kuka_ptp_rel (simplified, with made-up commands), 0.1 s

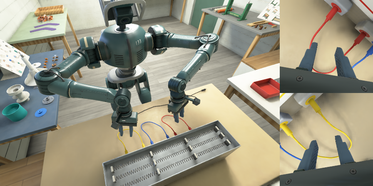R joints 102 33 -106 102 -98 79 -86, 503 -141 96, 24 -10 -96, -41 -91 -1, 35. L joints 105 32 -111 100 -95 75 -85, 511 146 93, 24 11 -96, 44 -90 1, 36. Torso joints 387. Base. Camera 814 -159 696, -66 20 -73, 33 94 -3

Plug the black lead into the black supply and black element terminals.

R: PTP_REL {A1 0.03, A2 0.19, A3 -0.04, A4 1.19, A5 0.03, A6 0.89, A7 4.88}
L: PTP_REL {A1 1.07, A2 3.26, A3 -1.01, A4 2.95, A5 -0.05, A6 1.17, A7 5.06}
